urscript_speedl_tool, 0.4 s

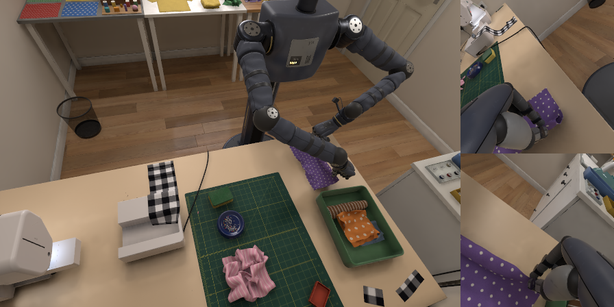R 551 863 532, 0 100 1, 97 0 25, 0, tips 14 41 125, 17 54 126, 6 45 63, -10 43 56, -22 42 51. L 497 860 739, 0 100 2, 97 0 26, 0, tips 15 -38 125, 16 -52 126, 6 -45 63, -10 -43 56, -22 -42 51. Base. Camera 1677, 6 81 58, 100 -8 0

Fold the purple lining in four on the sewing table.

speedl(in_tool([0.001, 0.051, 0.045, 0.00, 0.00, 0.00]), a=5) # right
rq_move(255) # right
set_thumb([0.000, 0.000, 0.000]) # right
set_index([0.000, 0.000, 0.000]) # right
set_middle([0.000, 0.000, 0.000]) # right
set_ring([0.000, 0.000, 0.000]) # right
set_little([0.000, 0.000, 0.000]) # right
speedl(in_tool([-0.001, 0.052, 0.046, 0.00, -0.03, 0.00]), a=5) # left
rq_move(255) # left
set_thumb([0.000, 0.000, 0.000]) # left
set_index([0.000, 0.000, 0.000]) # left
set_middle([0.000, 0.000, 0.000]) # left
set_ring([0.000, 0.000, 0.000]) # left
set_little([0.000, 0.000, 0.000]) # left
set_base([0.000, 0.000, 0.000])
